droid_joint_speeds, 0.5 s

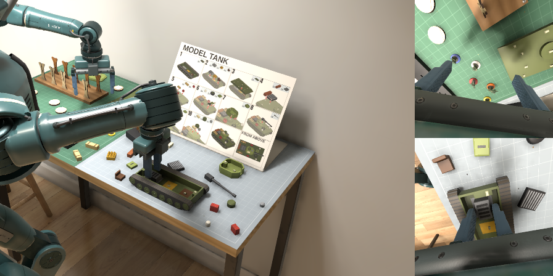R joints 104 17 -124 97 -81 60 -43, 443 -66 45, 2 -2 -100, 89 46 1, 30. L joints 93 72 -102 107 -91 81 -71, 417 365 92, -1 0 -100, 96 -27 -1, 110. Torso joints 370. Base. Camera -8 -1052 888, 45 70 -56, 87 -49 7

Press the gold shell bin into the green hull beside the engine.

[0.11, -0.33, 0.09, -0.01, 0.16, 0.03, 1.08, 0.65, 0.00, 0.00, 0.00, 0.00, 0.00, 0.00, 0.00, 0.00, 0.001, 0.000, 0.000, 0.000]
